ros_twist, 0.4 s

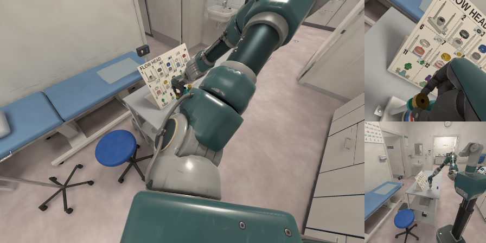R 146 -594 1032, 0 1 -100, 76 -65 -1, 11, tips 16 28 124, 15 64 125, 7 45 62, -11 42 56, -22 42 51. Base. Head -83 55. Camera 59 -76 1514, 7 -56 -82, -99 -12 0

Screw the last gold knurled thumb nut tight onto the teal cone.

twist: {linear: {x: -0.001, y: 0.000, z: 0.000}, angular: {x: 0.00, y: 0.00, z: -0.35}}
gripper: {position: 0.000}
thumb: {thumb_x: 0.000, thumb_y: 0.000, thumb_z: 0.000}
index: {index_x: 0.000, index_y: 0.000, index_z: 0.000}
middle: {middle_x: 0.000, middle_y: 0.000, middle_z: 0.000}
ring: {ring_x: 0.000, ring_y: 0.000, ring_z: 0.000}
little: {little_x: 0.000, little_y: 0.000, little_z: 0.000}
cmd_vel: {linear: {x: 0.000, y: 0.000}, angular: {z: 0.000}}
head: {pan: 0.00, tilt: 0.00}
